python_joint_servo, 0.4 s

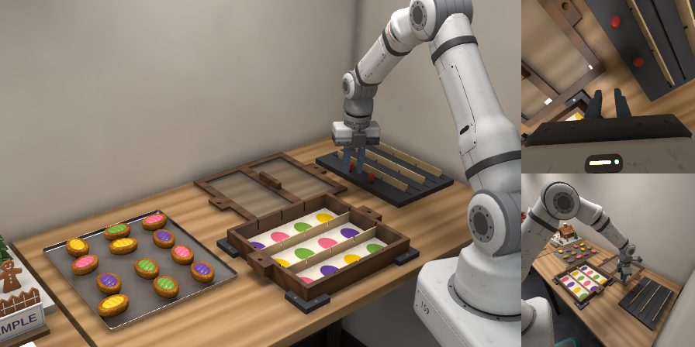R joints 86 39 97 0 44 14, 100 -563 85, 0 0 -100, -98 18 0, 22. Torso joints 540. Base. Camera 764 860 869, -25 -85 -46, -96 28 1
arm.servo_j([1.500, 0.677, 1.695, 0.001, 0.770, 0.249])
arm.gripper.move(0.022)
torso.move(0.540)
base.move(0.000, 0.000, 0.000)

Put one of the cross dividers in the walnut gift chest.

arm.servo_j([1.592, 0.780, 1.509, -0.003, 0.846, -0.141])
